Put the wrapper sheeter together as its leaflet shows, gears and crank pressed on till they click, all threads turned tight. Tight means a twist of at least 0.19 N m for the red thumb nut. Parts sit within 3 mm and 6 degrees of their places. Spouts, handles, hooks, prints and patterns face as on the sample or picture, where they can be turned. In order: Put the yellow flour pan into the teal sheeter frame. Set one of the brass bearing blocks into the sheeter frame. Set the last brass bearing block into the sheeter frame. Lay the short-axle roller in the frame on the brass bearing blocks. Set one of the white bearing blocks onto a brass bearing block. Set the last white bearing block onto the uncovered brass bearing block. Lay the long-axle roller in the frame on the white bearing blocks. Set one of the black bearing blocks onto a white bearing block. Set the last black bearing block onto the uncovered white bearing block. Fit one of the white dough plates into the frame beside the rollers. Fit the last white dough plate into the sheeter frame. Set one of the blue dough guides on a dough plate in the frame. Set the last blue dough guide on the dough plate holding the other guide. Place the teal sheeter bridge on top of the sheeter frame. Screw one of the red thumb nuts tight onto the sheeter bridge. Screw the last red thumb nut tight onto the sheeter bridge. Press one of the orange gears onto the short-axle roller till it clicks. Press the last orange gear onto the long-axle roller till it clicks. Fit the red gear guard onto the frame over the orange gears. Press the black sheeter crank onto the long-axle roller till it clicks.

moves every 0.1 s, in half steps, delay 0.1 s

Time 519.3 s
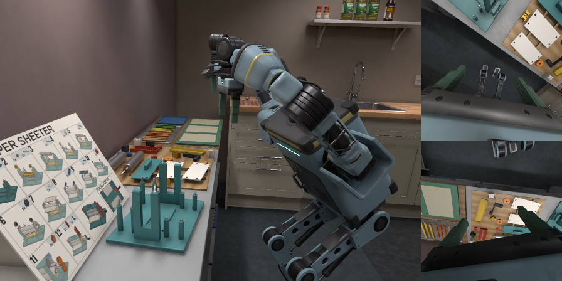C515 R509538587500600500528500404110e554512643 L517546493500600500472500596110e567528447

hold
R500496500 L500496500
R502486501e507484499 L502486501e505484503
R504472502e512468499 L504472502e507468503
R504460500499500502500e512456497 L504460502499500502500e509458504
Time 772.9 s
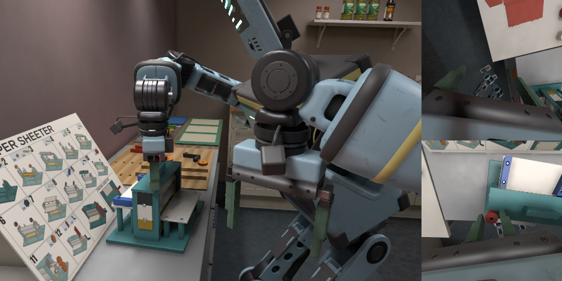C515 R471575418500600500470501595034e475509495 L526558344500600500414500551110e592534319

R500500500500392500500
R500500500500392500500
R498500499498394499500
R500500500500392500500
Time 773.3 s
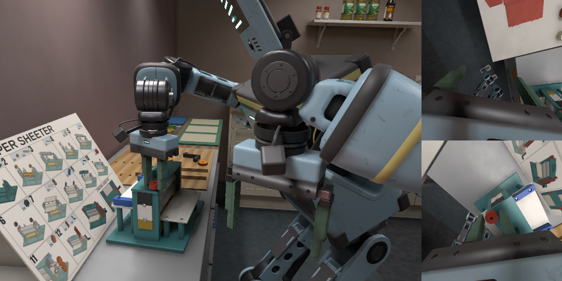C515 R471575418500600500410500545034e473513495 L526558344500600500414500551110e592535319

R500500500500392500500e496514500
R500500500500392500500
R500500500498394499500
R500502500498394499500
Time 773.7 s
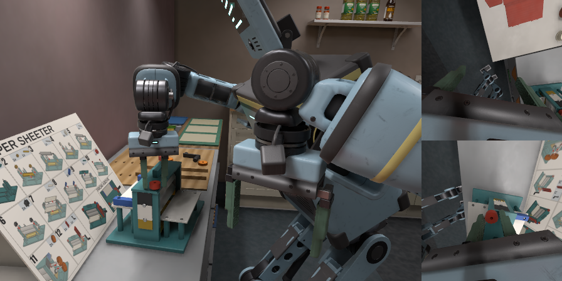C515 R471575418500600500406500466034e472517495 L526558344500600500414500551110e592534319

R500500500500392500500
R500500500499392502500e497510501
R500500500500394500500
R500500500500394500500
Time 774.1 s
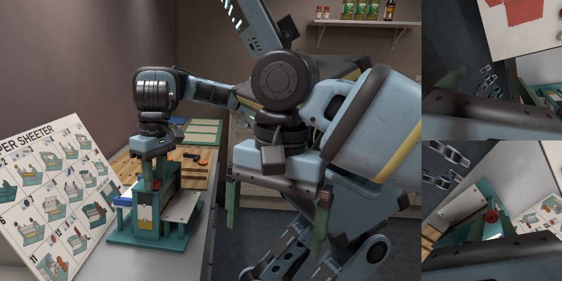C515 R471575418500600500459499409034e471520496 L526558344500600500414500551110e592534319

R501500498500392500500
R500500500500392500500e498510499
R500500500498396499500
R500500500500414500500
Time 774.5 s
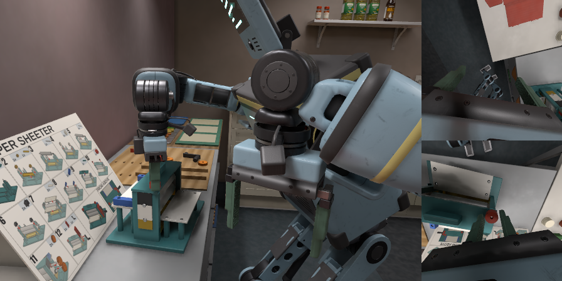C515 R471575418500600500537500407034e470523495 L526558344500600500414500551110e592534319

R500500500500440500500
R500500500500468500500
hold
R500500500500498500500
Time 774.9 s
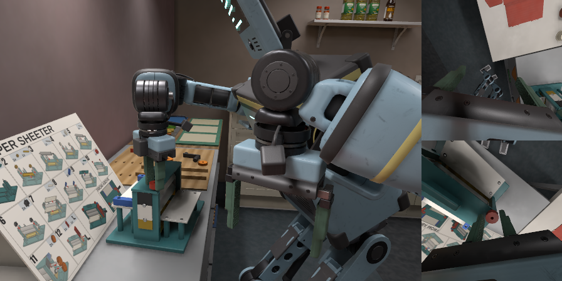C515 R471575418500600500569500428034e470525495 L526558344500600500414500551110e592534319

R500500500500500500491
hold
hold
R499500502500500500497
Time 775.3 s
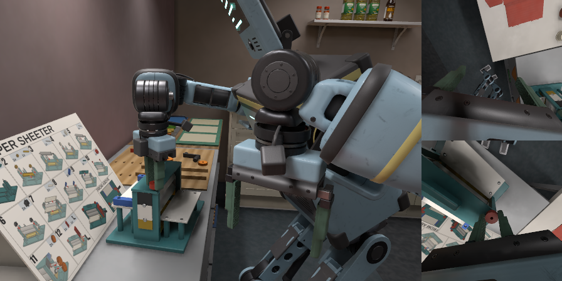C515 R471575418500600500569499428027e470525495 L526558344500600500414500551110e592534319

R499500502500504500500
R499500502500522500500
R499500502500546500500
R499500502500576500500e504484502
R499500502500598500500
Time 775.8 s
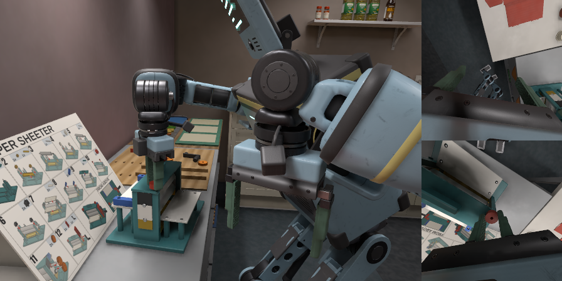C515 R471575418500600499556499417026e470524496 L526558344500600500414500551110e592534319

R499500502502606501500
R499500502502608501500
R500500500500610500500
R500500500501608498500
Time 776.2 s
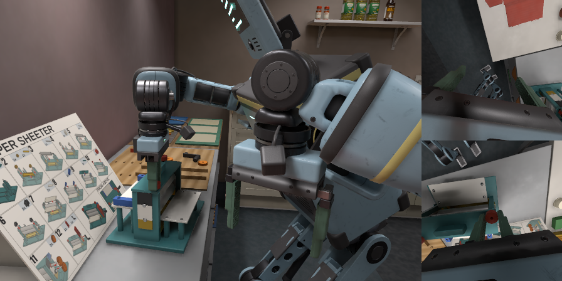C515 R471575418500600500484499401026e470521496 L526558344500600500414500551110e592534319

R500500500501608498500
R500500500500608500500e504482500
R500500500502608501500
R500500500502608501500
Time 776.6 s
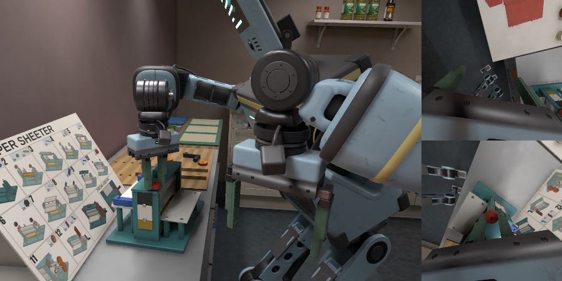C515 R471575418500600499417500444026e471518496 L526558344500600500414500551110e592535319

R500500500500608500500
R500500500500608500500
R500500500500608500500e507478499
R500500500500608500500
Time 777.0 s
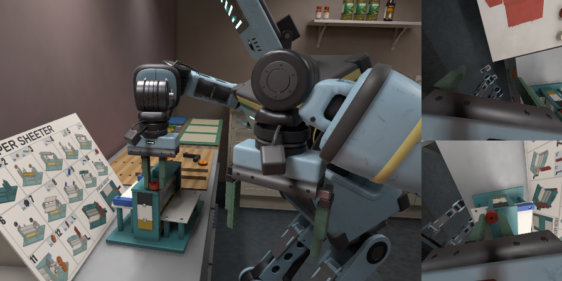C515 R471575418500600499405500531026e473514495 L526558344500600500414500551110e591535319

R500500500501608498500
R500500500501608498500
R500500500502608501500
R500500500502608501500e513472495
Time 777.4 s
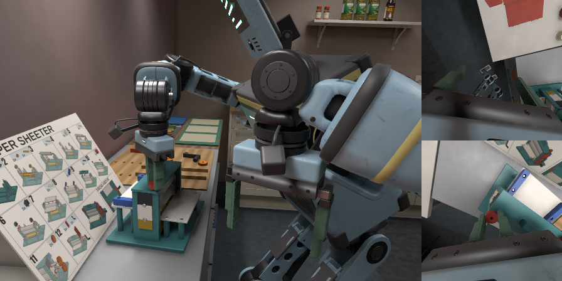C515 R471575418500600499457501590026e474510495 L526558344500600500414500551110e592534319

R500500500500606500500
R500500500500608500500
R500500500503608499500
R500500500503608499500
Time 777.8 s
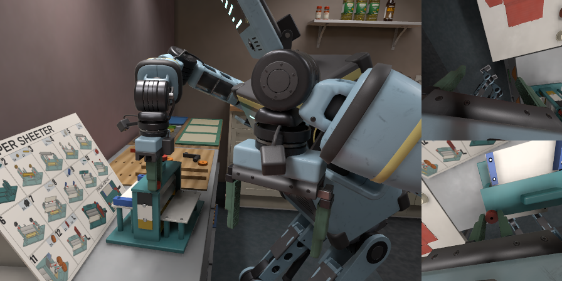C515 R471575418500600499535501594026e477505494 L526558344500600500414500551110e592534319

R500500500502608501500
R500500500500604500500
R500500500500584500500
R500500500501560498500
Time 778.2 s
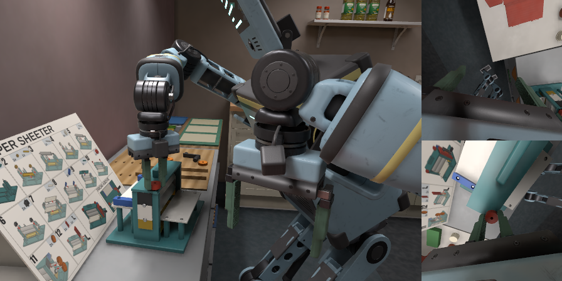C515 R471575418500600499591500542026e480500492 L526558344500600500414500551110e592534319

R500500500501534498500
hold
hold
R500500500500498500508
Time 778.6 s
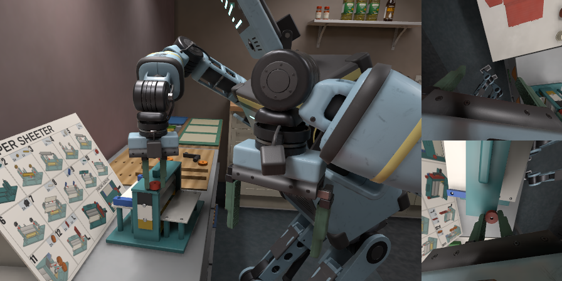C515 R471575418500600499598500522026e481499492 L526558344500600500414500551110e592534319

hold
hold
hold
R499500502500496500500
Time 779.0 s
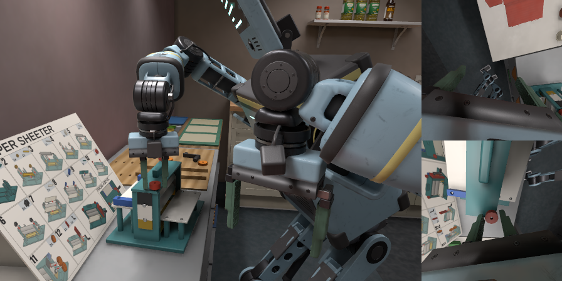C515 R471575418500600499597500523034e480499492 L526558344500600500414500551110e592534319

R499500502500478500500
R500500500500454500500e497504501
R500500500500424500500
R500500500499402502500
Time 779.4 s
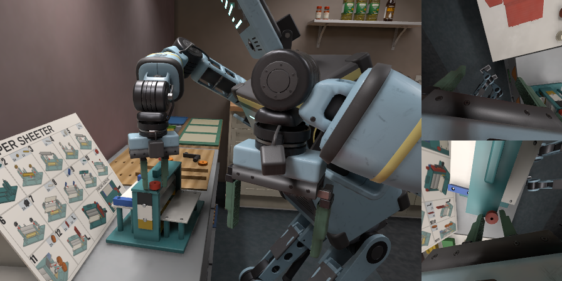C515 R471575418500600500589500546034e479501493 L526558344500600500414500551110e592534319

R500500500499392502500
R500500500500392500500
R500500500500392500500
R500500500498390499500
